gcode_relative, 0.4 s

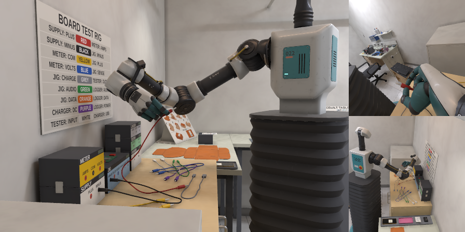R 390 -302 1125, -57 57 -59, 71 71 0, 0, tips 18 35 106, 19 55 107, 7 45 62, -10 43 56, -22 41 51. Base. Camera 1122 279 1198, -79 -61 -8, -61 79 -1

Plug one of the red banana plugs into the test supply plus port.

G91 G1 X28.3 Y8.0 Z42.6 A1.7 B1.6 C-3.4 S0.0
M100 (middle) 0.0 0.0 1.3
